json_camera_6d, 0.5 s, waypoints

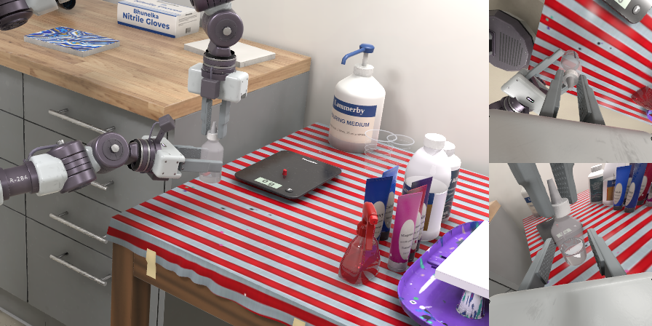R -66 -6 1631, 86 5 51, 45 39 -80, 58. L -62 -53 1610, -9 92 39, 92 23 -33, 24. Camera 1507, 9 -91 -40
{"right": {"position": [-0.066, -0.006, 1.631], "rotation": [0.241, -0.920, -0.311, 0.449, 0.389, -0.804], "gripper": 0.058}, "left": {"position": [-0.062, -0.053, 1.610], "rotation": [0.389, -0.331, 0.860, 0.917, 0.229, -0.327], "gripper": 0.024}}

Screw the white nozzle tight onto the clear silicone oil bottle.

{"right": {"position": [-0.051, -0.006, 1.639], "rotation": [0.240, -0.920, -0.311, 0.448, 0.389, -0.805], "gripper": 0.058}, "left": {"position": [-0.062, -0.054, 1.610], "rotation": [0.389, -0.331, 0.860, 0.917, 0.229, -0.327], "gripper": 0.000}}
